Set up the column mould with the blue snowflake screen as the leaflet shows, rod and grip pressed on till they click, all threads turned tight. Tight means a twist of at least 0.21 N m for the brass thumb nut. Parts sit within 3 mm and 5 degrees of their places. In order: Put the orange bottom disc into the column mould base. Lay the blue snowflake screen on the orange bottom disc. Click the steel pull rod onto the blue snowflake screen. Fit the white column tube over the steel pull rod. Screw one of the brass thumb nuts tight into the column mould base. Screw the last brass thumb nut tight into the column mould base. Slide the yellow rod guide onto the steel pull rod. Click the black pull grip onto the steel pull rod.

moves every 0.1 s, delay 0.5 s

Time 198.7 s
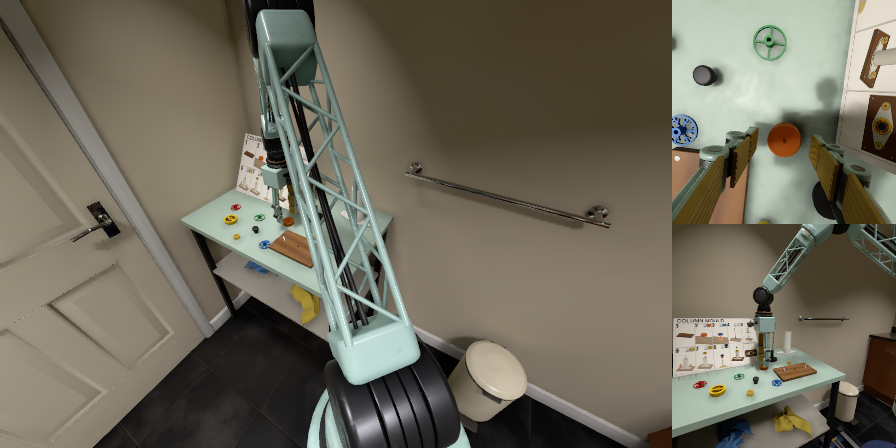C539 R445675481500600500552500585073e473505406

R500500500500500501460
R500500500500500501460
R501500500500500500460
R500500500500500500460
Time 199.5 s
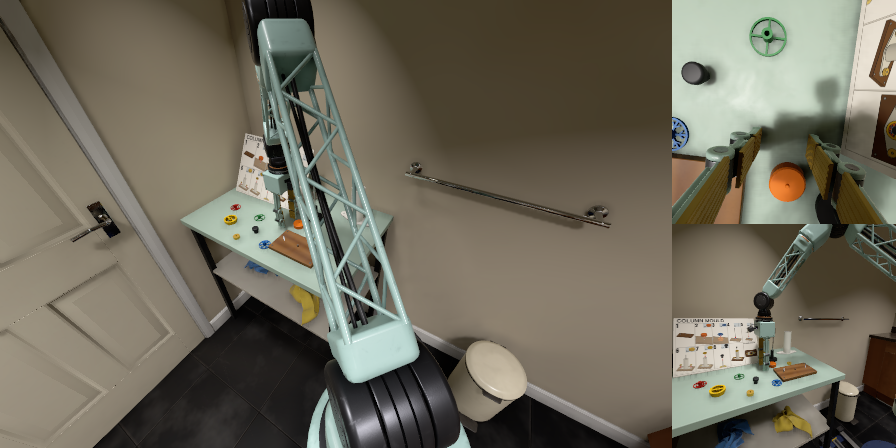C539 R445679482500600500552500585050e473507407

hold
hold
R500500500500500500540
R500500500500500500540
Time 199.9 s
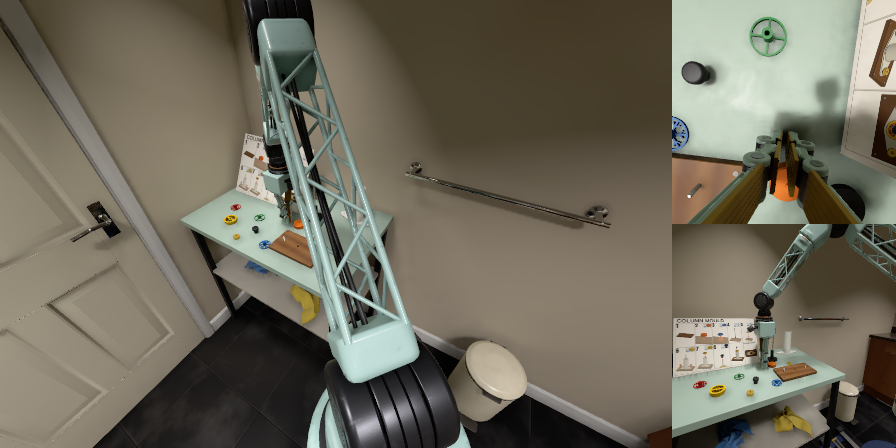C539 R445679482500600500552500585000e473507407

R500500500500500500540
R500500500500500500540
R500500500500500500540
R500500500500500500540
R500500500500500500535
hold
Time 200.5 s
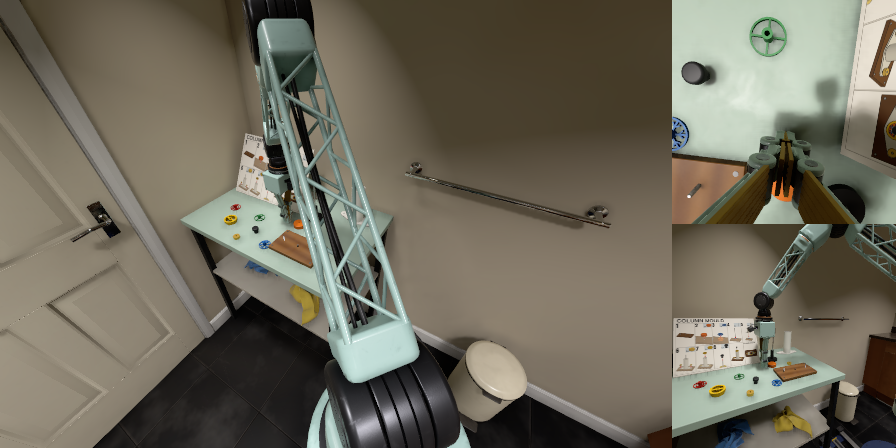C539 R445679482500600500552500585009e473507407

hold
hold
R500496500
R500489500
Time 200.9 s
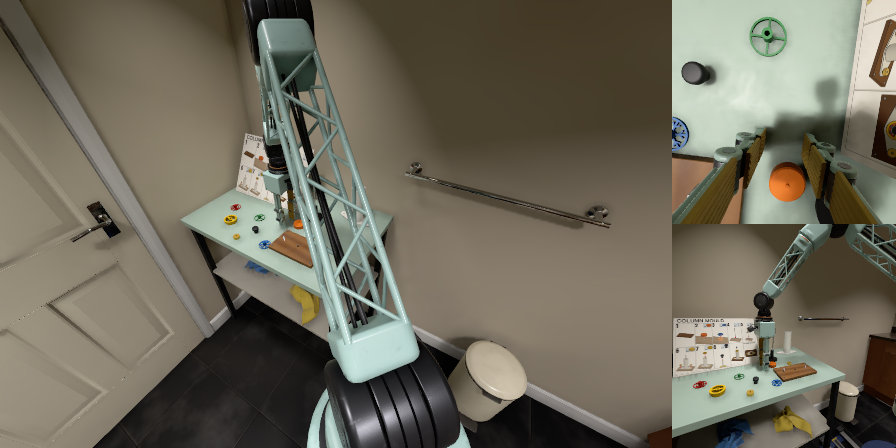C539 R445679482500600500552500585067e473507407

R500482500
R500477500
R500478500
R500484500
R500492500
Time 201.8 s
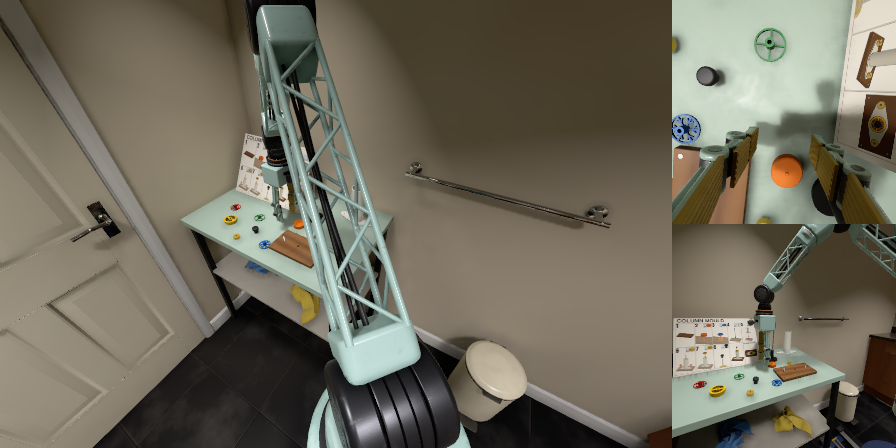C539 R445669482499600500552500585073e475501403

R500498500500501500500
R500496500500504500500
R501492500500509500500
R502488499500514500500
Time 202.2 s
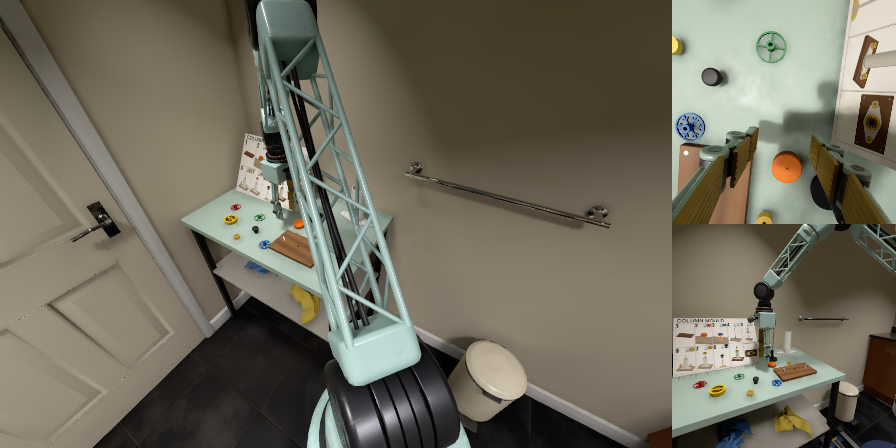C539 R445667482500600500552500585073e475500402

R503487498500517500500
R504488497500519500500
R506490497500519500500
R507491496500519499500
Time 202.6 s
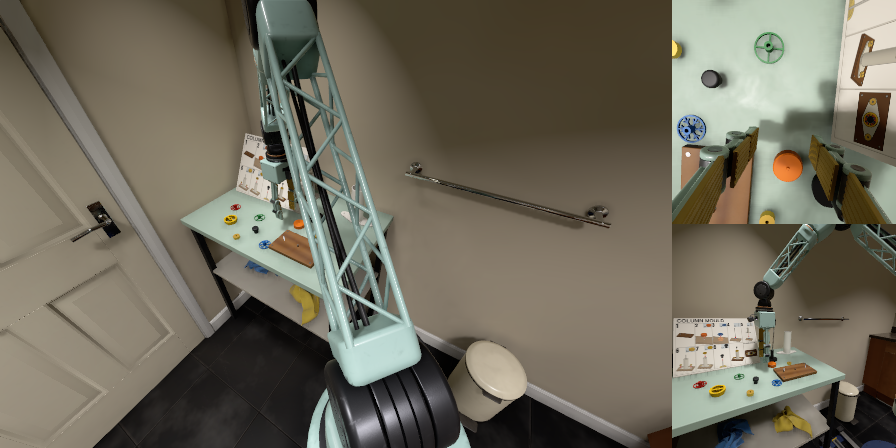C539 R446665482500600500558500581073e475499402

R508493496499519499500
R509495496499520500500
R510497497500520500500
R510499496500519500500
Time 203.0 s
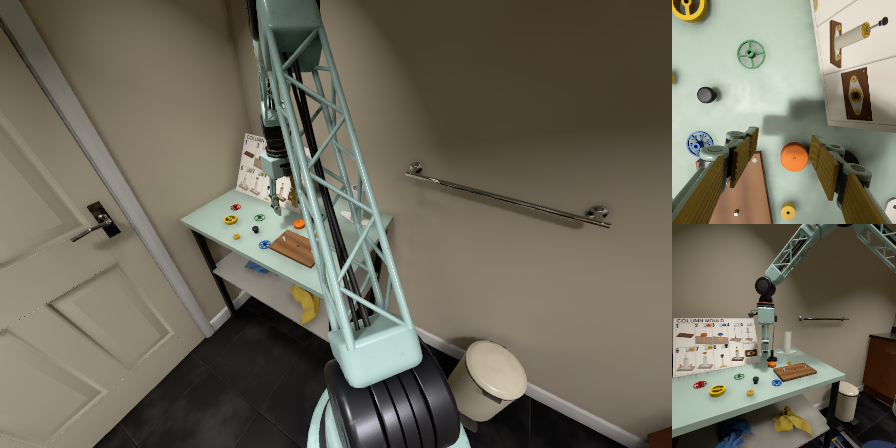C539 R447660480499600501578500563073e477495399

R509502496499518500500
R510504497499519500500
R510505498500519500500
R510507498500519499500
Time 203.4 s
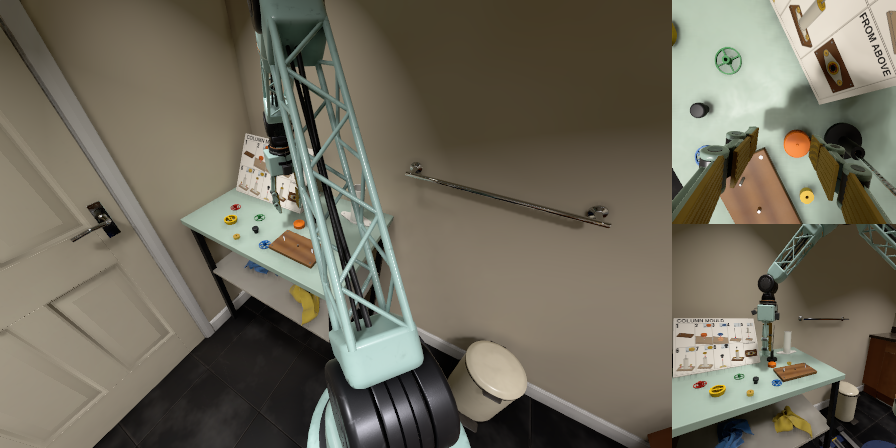C539 R451658479500600501593500537073e479493397

R509508498500519499500
R507511499500518500500
R505511499500516500500
R503510500500514500500
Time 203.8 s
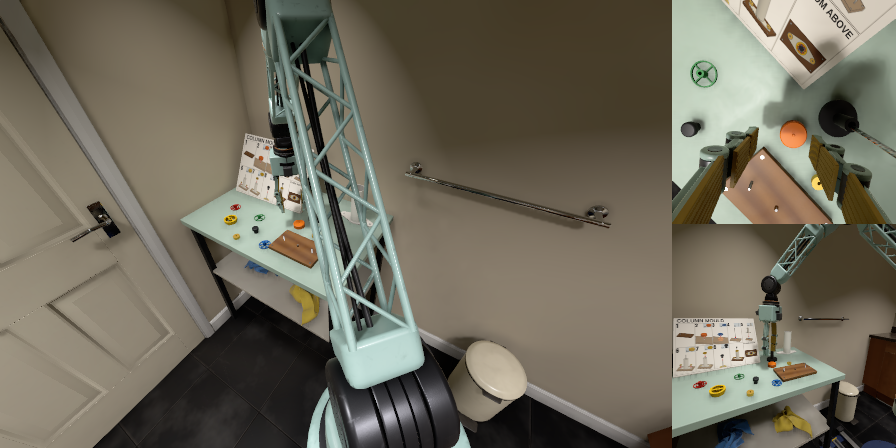C539 R455659477499600500600501509073e482492397

R501509500500510500500
R501509500500505500500
R500507500500502500500
hold
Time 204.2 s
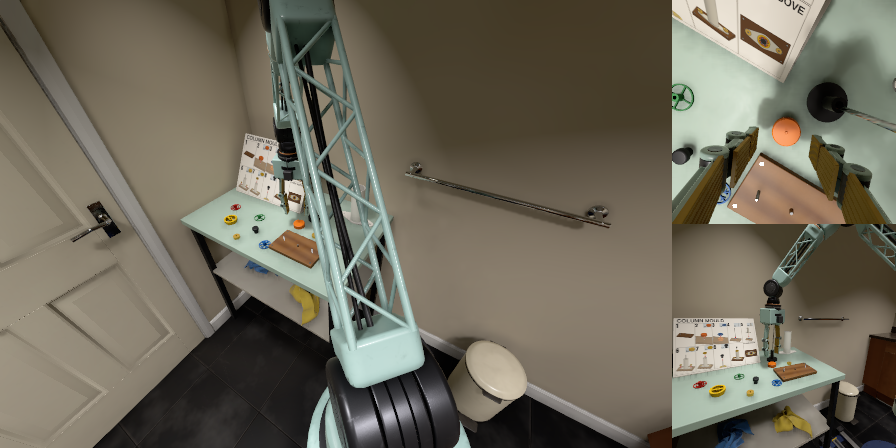C539 R458664477500600500598500483073e483494399

hold
R500507500
R500516500
R500522500
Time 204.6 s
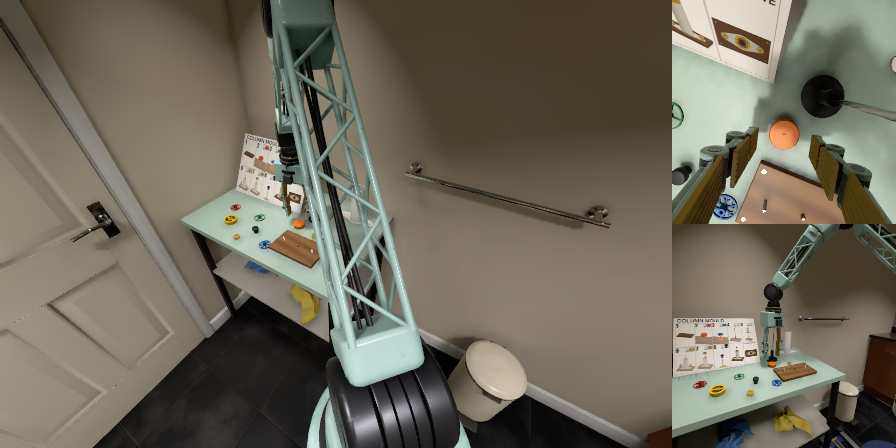C539 R459667477500600500596500472073e483496401

R500522500
R500518499
R500513500
R500505500
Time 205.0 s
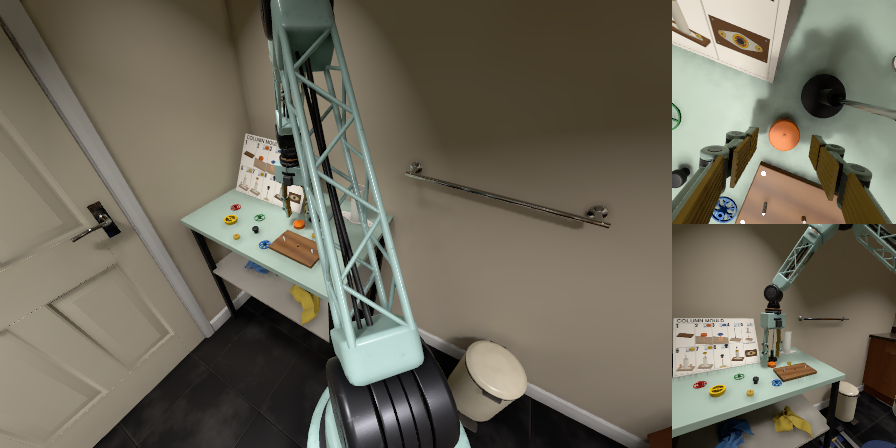C539 R459669477500600500596500473073e482496401

hold
hold
R500500500500500499460
R500501500500500499460
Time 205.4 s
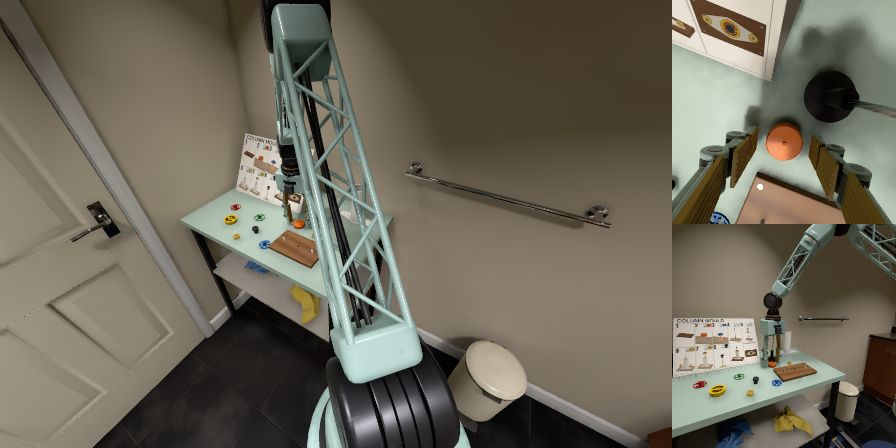C539 R459678477500600500596500473073e481502405

R500501500500500500460
hold
R500499500500500500460
R500500500500500500460
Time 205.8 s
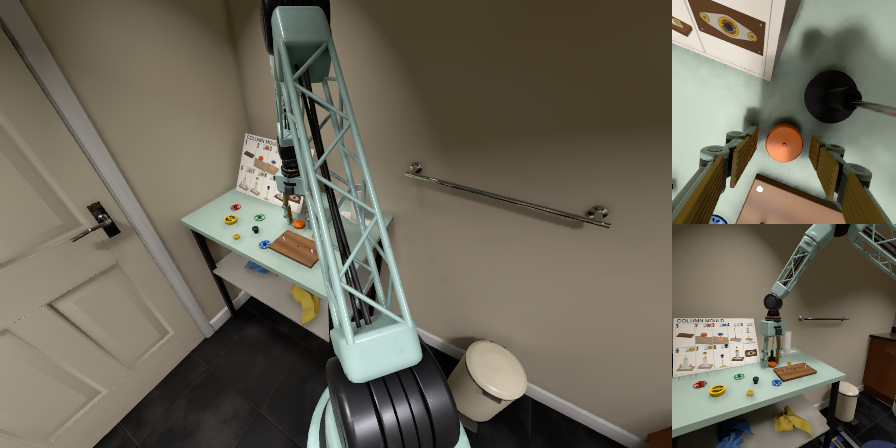C539 R459679477500600500596500473073e481502406

R500500500500500500490
R500500500500500500490
R500500500500500500490
hold
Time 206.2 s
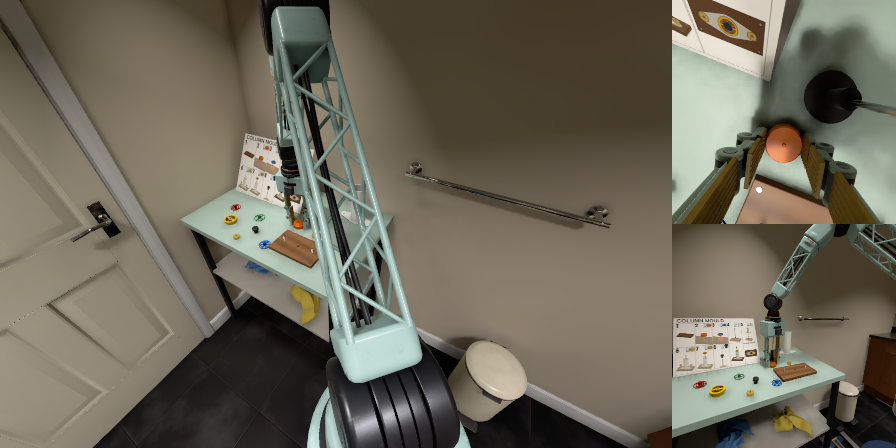C539 R459679477500600500596500473049e481502406

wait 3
R500492499
R500484496
R501476485
R502474473
R503477461
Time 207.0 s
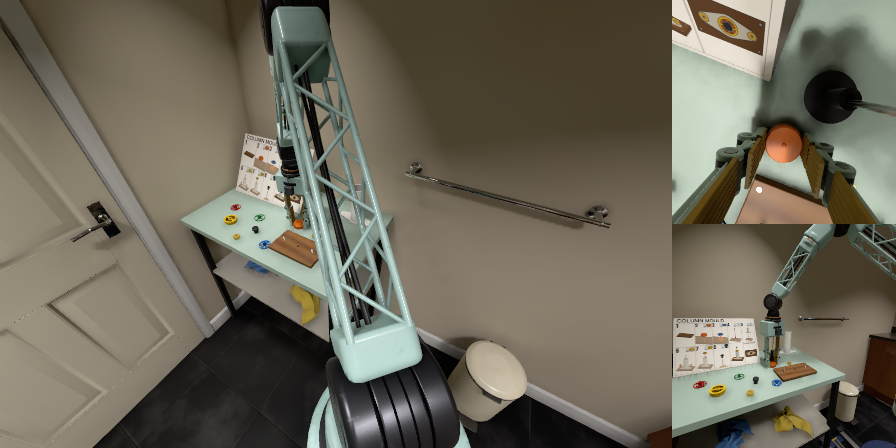C539 R459679477500600500596500473049e481503406

R504482454
R504489451
R504493452
R504499458
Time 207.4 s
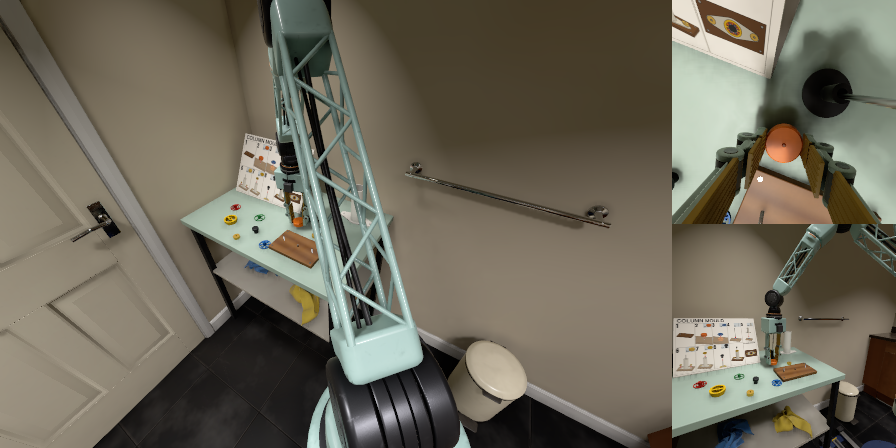C539 R459672473500600501596500473049e482494399

R503504466
R502509477
R501511487
R501511495
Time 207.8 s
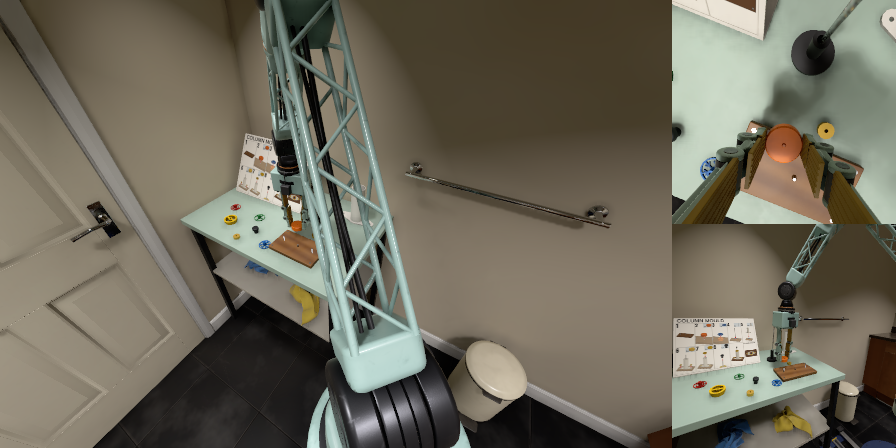C539 R461665454500600502596501473049e483482387

R500509499
R500506501
hold
hold
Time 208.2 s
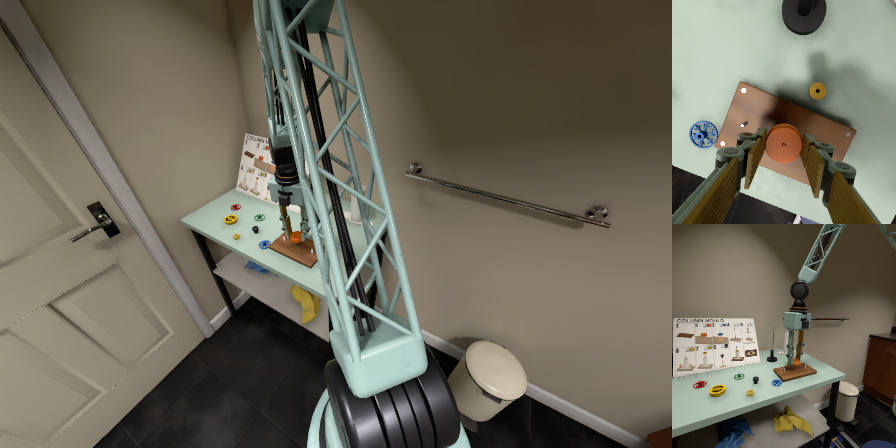C539 R462667441500600501596500473049e482481384

hold
hold
R500501500
R500503500
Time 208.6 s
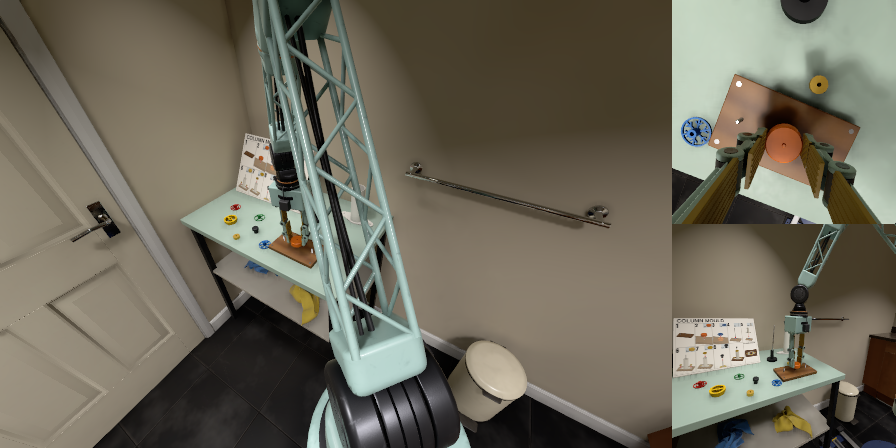C539 R462670440500600500596499473049e481483386

R500505500
R500505500
R500504500
R500504500
R500504500
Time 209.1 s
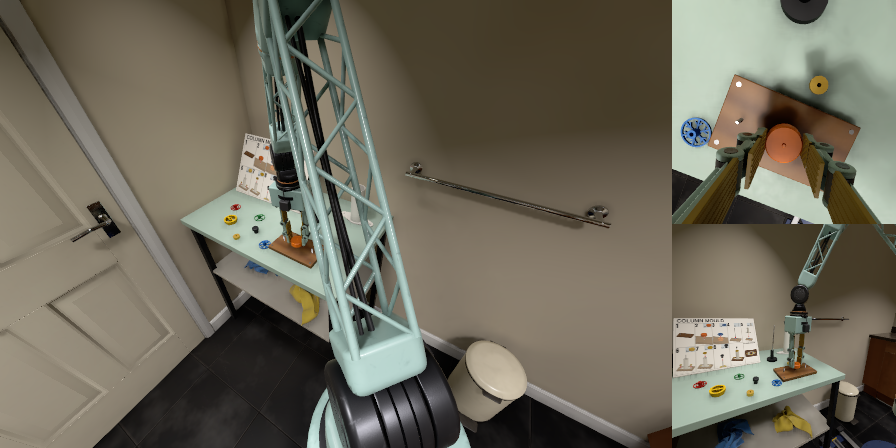C539 R462670440500600500596500473049e481483386

R500505500
R500505500
R500505500
R500504500
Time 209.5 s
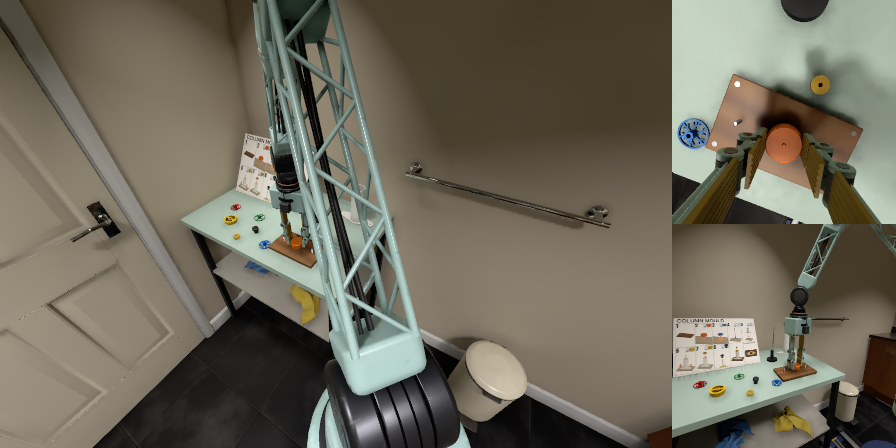C539 R462672440500600500596500473049e481484388

R500503500
R500500500
hold
hold
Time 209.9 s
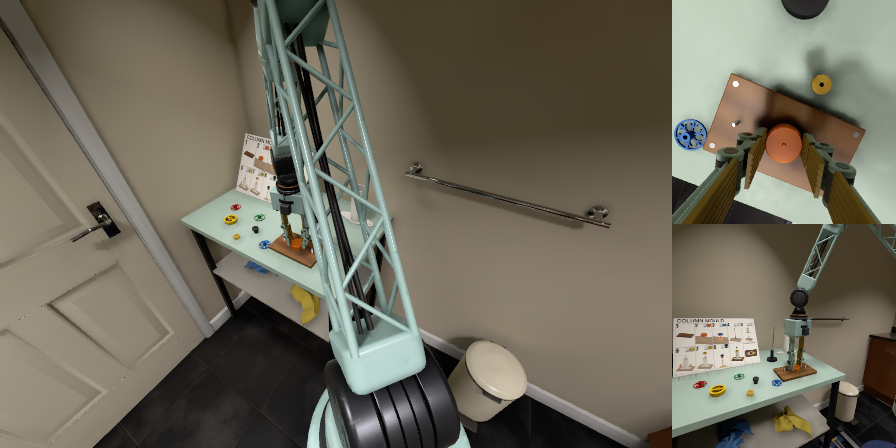C539 R462675440500600500596500473049e480485389

hold
hold
hold
R500500500500500500514
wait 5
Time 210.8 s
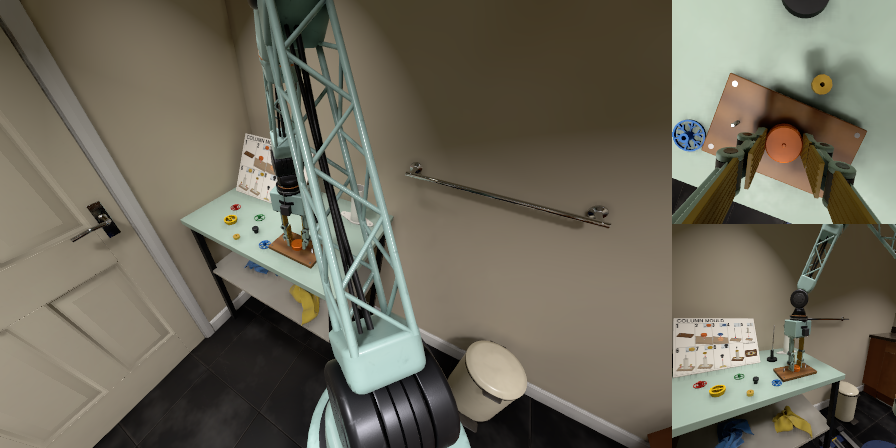C539 R462675440500600500596500473049e480485389

hold
hold
R500492500500499500500
R499484500500497500500
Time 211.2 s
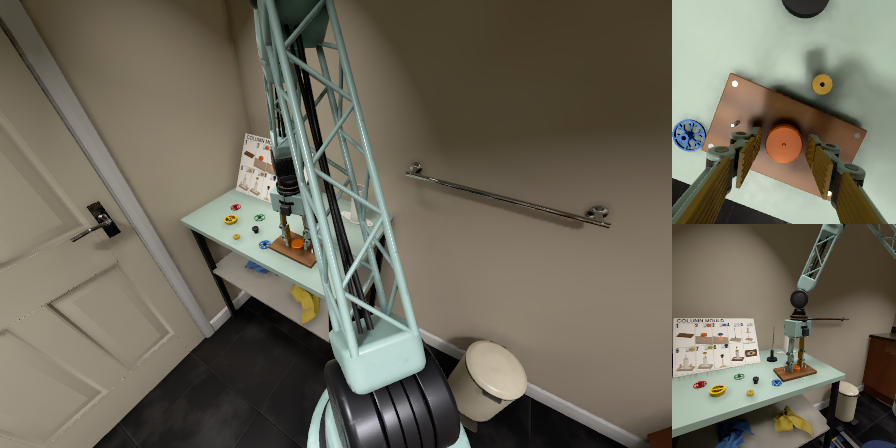C539 R462675440500600500596500473063e480485389

R494477501500492500500
R488476502500486500500
R483477503500483500500
R481481503500481500500
R480485504500481500500
R480487503499481500500
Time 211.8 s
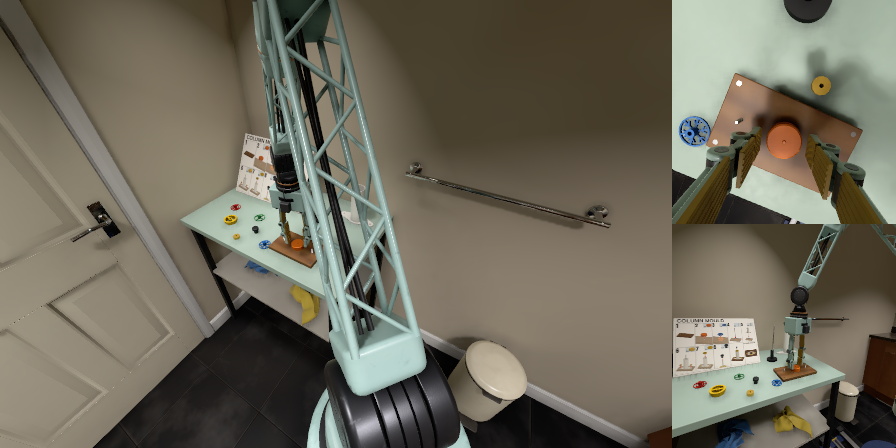C539 R461669440500600500598500478063e481482385

R479489504499481500500
R479492504500481500473
R479494504500481501500
R478495504500481501500
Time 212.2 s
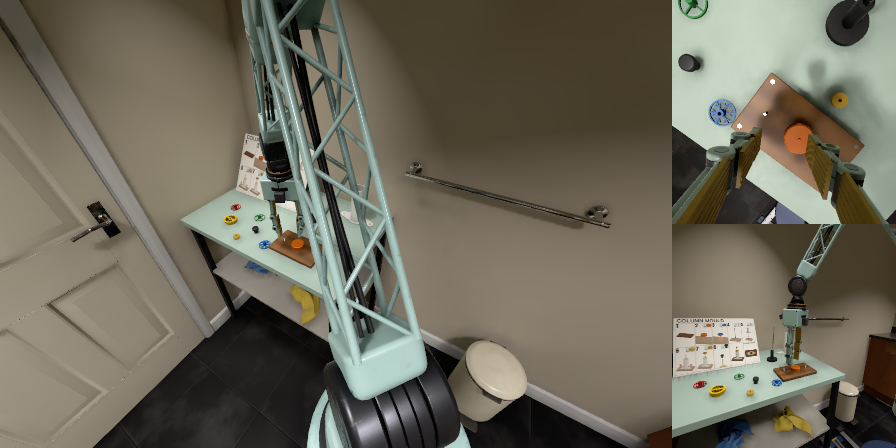C539 R454661441500600501600500505063e479478380

R478497504500481501500
R477499504500481501500
R477503504500481501500
R477507504500481501500
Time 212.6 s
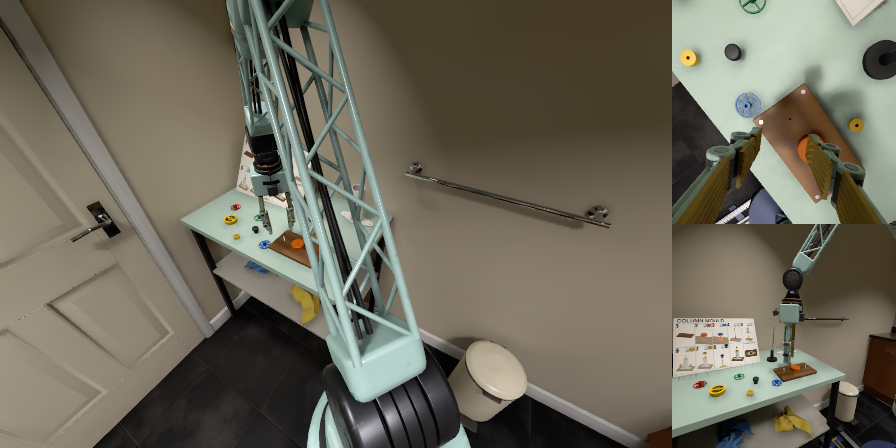C539 R444656443501600500594499534060e474478378

R480513503500481501500
R483518503501482501500
R489521502501485501500
R494520501500489501500
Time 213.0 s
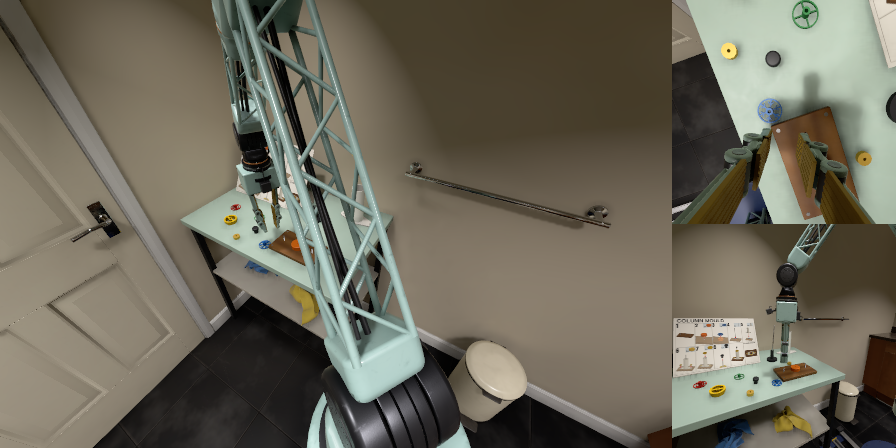C539 R436656445500600500583500556036e471479378

R497517501500493501500
R499512500501496501500
R500505499
hold
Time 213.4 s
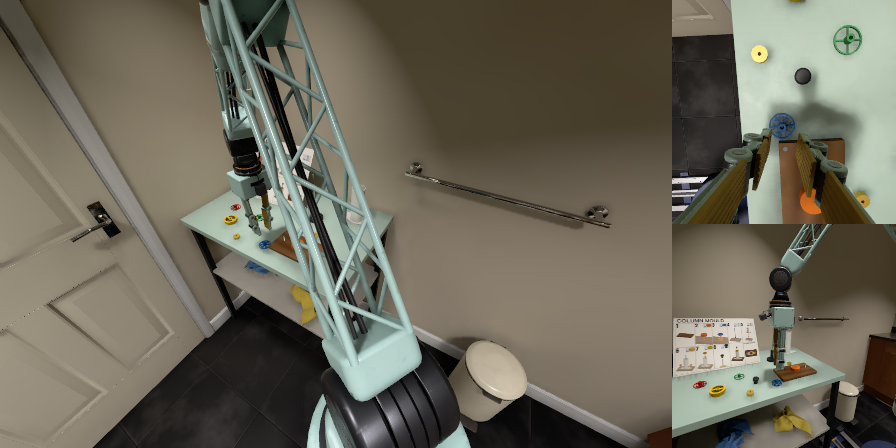C539 R428663446501600500562500578036e463486382

R500501500500500500500
hold
R500501500
R500506500
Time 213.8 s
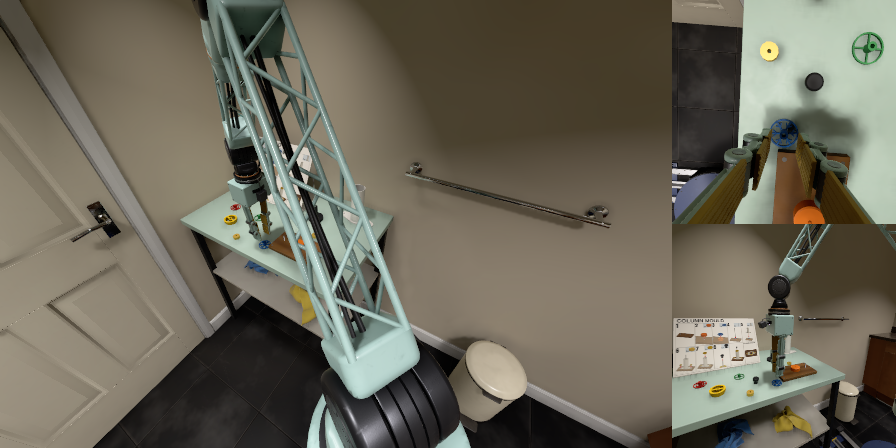C539 R427668446500600500556500583036e462489385

R500513500
R500520500
R500521500
R500518500
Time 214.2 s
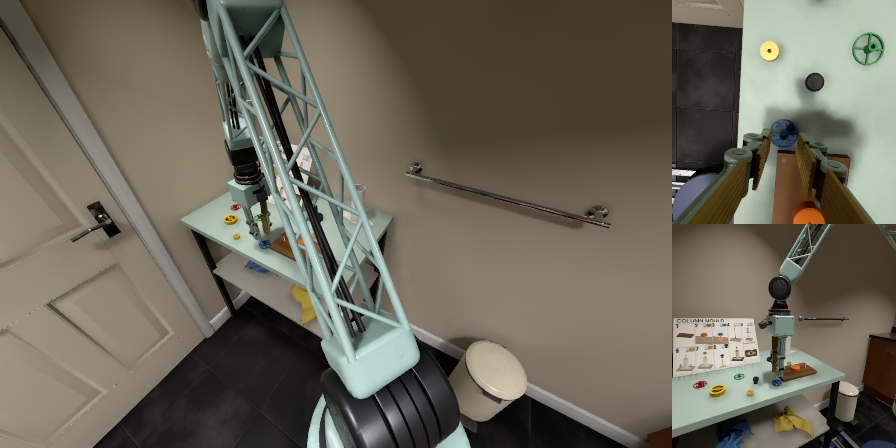C539 R427669446500600500556500583036e462489385

R500512500
R500505500
hold
hold
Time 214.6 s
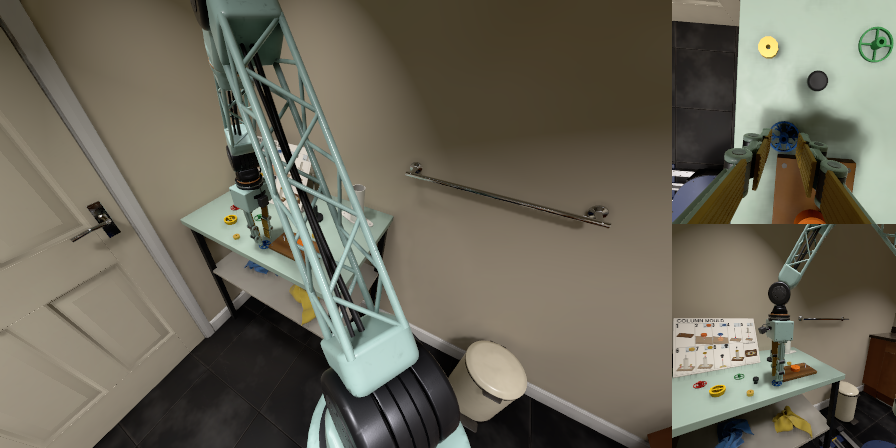C539 R427676446500600500556500583036e459493389

R500500500500500500490
R500500500500500500464
hold
hold
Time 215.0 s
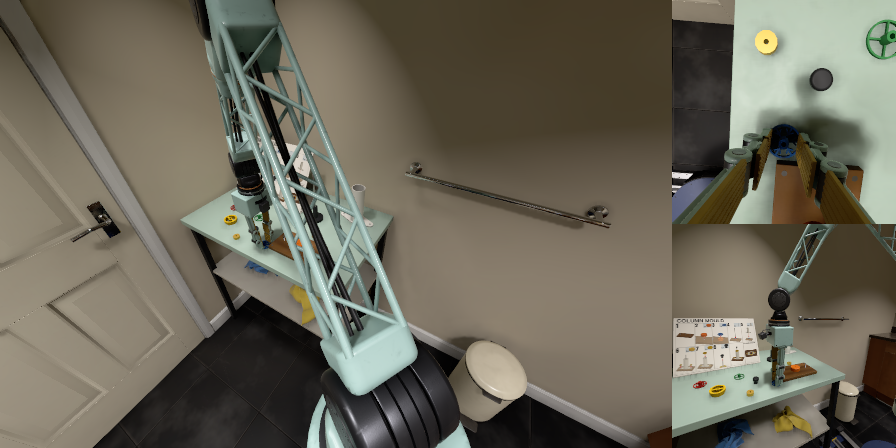C539 R427679446500600500556500583036e459495390

hold
hold
hold
hold
R501493500500499500500
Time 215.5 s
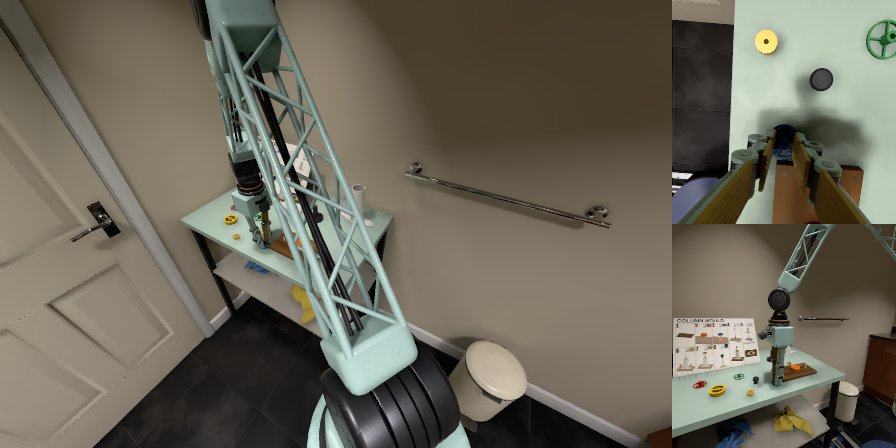C539 R427679446500600500556500583013e459495390

R503484499500498500500
R512474497500494500500
R523469496500490500500
R535470494499487500500
R542474493499485499500
R545481493499484499500
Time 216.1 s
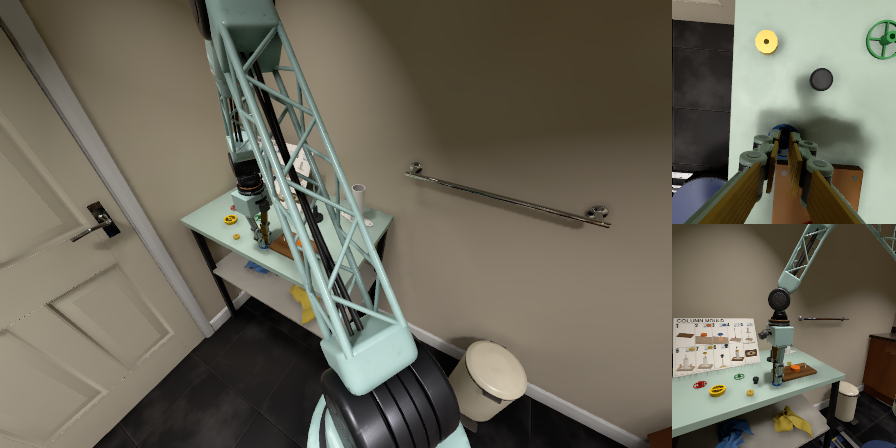C539 R427678446500600500556500583013e459495389

R545487492499484499500
R542496493499487498500
R536503494499490498500
R525511496499492498500
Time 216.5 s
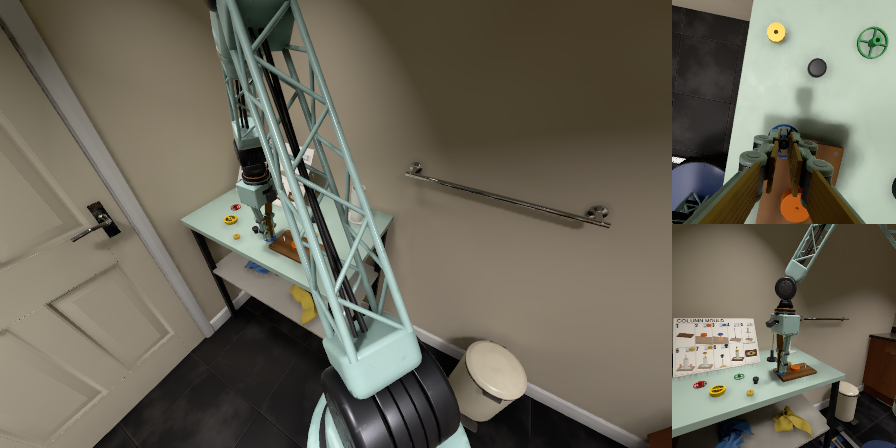C539 R438665444499600501542499591013e471482382

R515517497499494498500
R505517499
R501513500
R500505500
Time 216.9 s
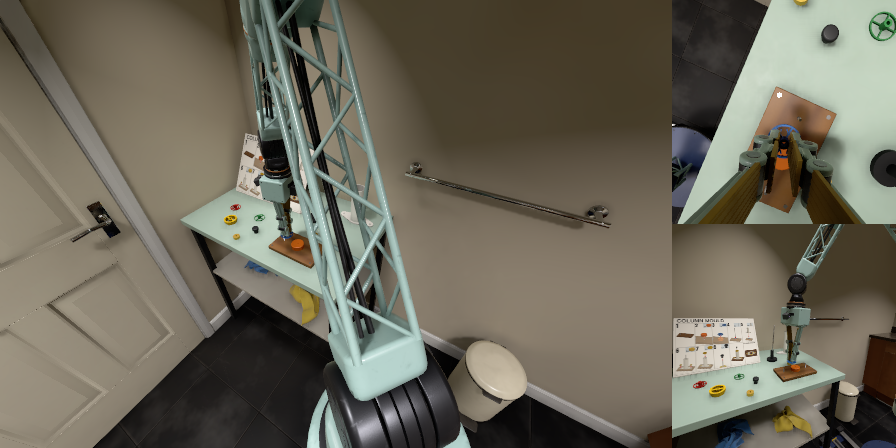C539 R456660441498600501521499598013e482477380

hold
hold
hold
R500501500
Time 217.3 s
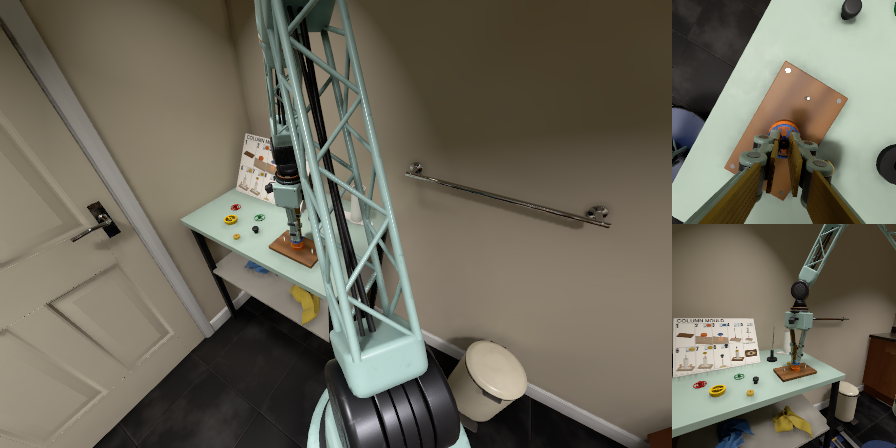C539 R462667440500600500515500599013e482481384

R500502500
R500503500
R500504500
R500505500
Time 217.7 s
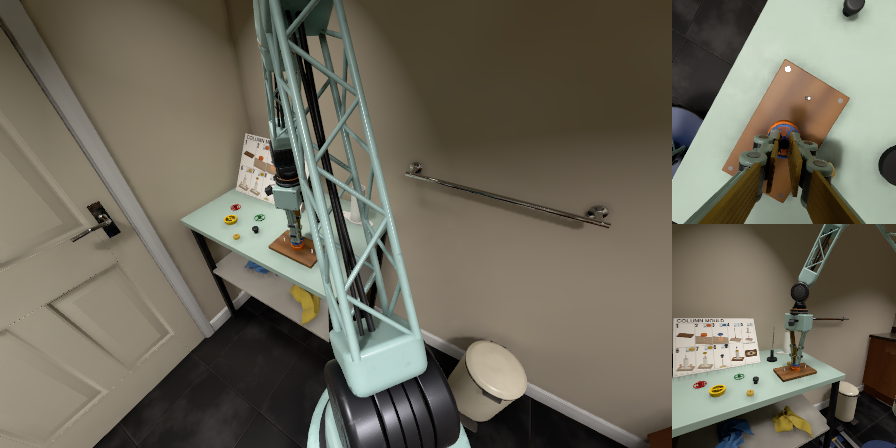C539 R462668440500600500515500599013e482481384

R500505500
R500505500
R500505500
R500505500
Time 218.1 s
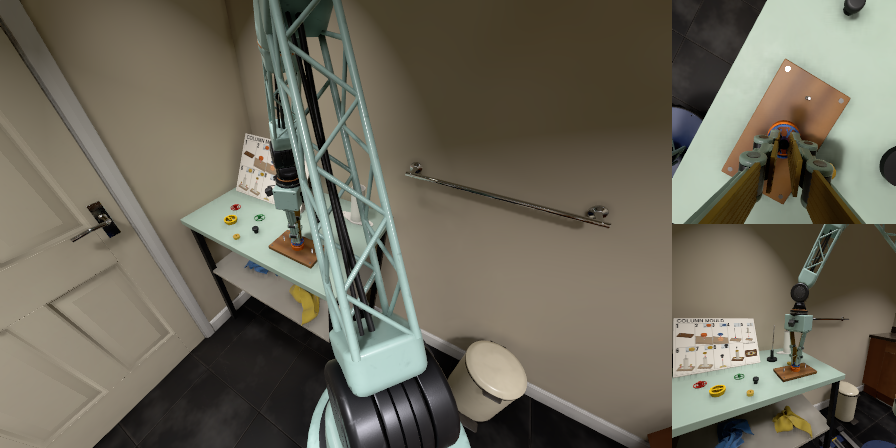C539 R462669440500600500515500599013e482482385

R500500500
hold
hold
hold
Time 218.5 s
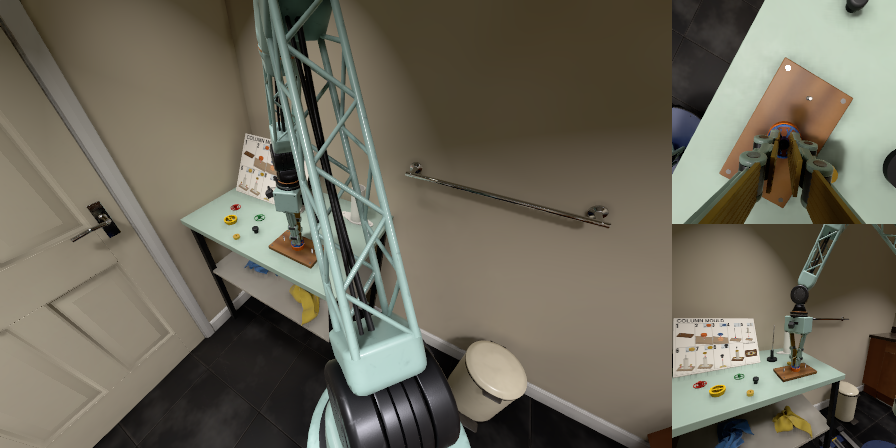C539 R462671440500600500515500599013e481483387

hold
hold
R500500500500500500517
hold
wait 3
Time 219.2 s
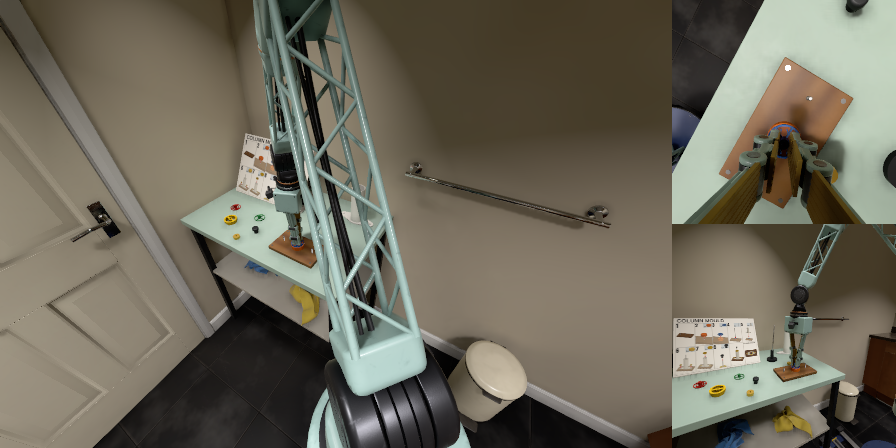C539 R462671440500600500515500599013e481483386

hold
R500491500
R500481500
R501466502
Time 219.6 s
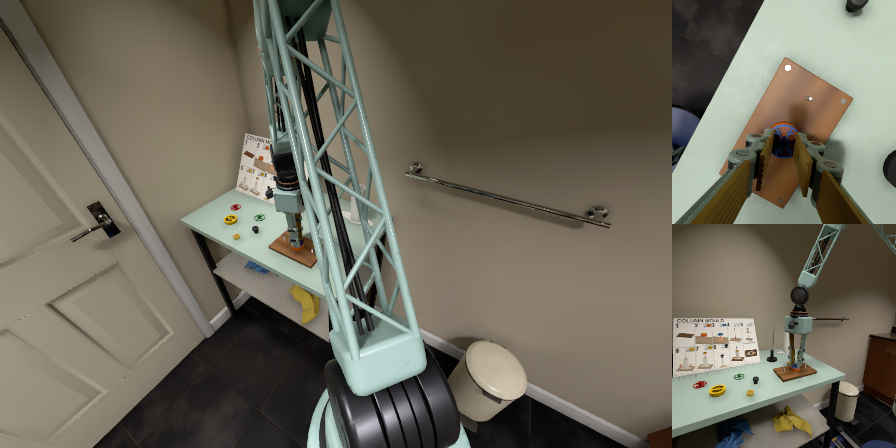C539 R462671440500600500515500599030e481483386

R502456505
R503448509
R504447514
R505450520
R506451524499500500512
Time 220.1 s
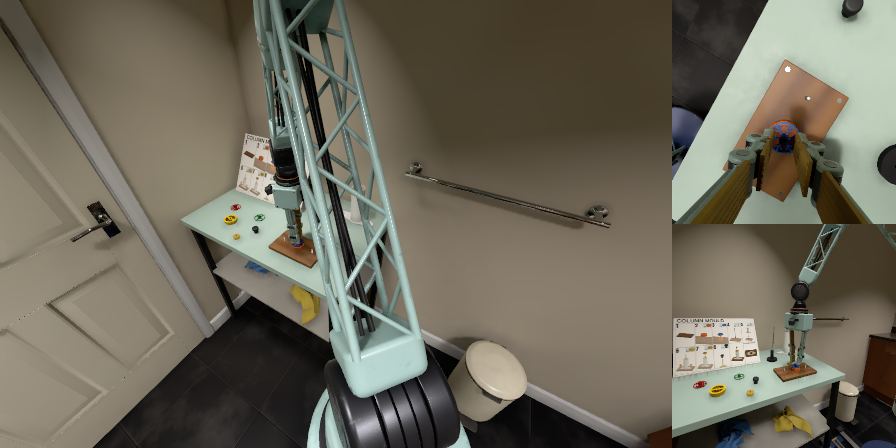C539 R462663440500600500515500599030e484478381

R508454529
R510457533
R511461538
R511465541
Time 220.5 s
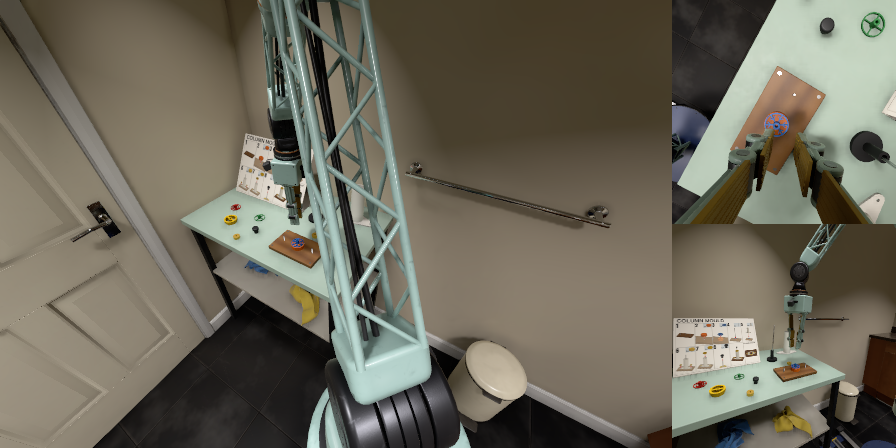C539 R464641446500600501515499599030e489469370

R513470545
R514475547
R514482548
R513491545
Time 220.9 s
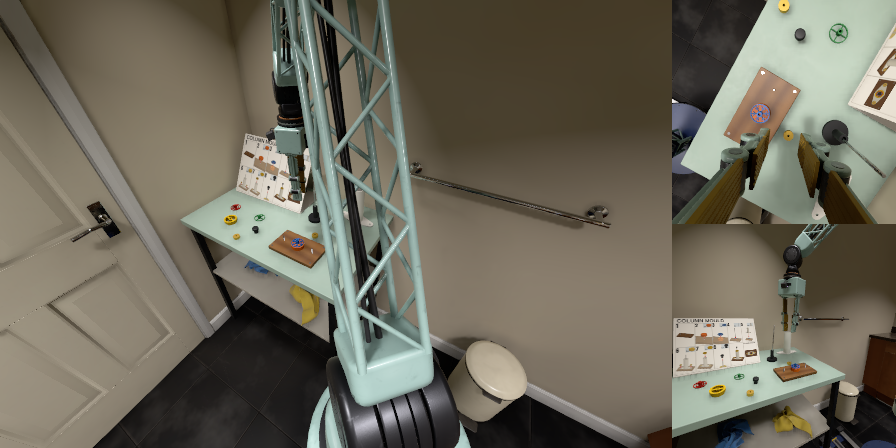C539 R468622459499600500515500599042e494467368

R511501537
R508510527
R504513515
R501512507
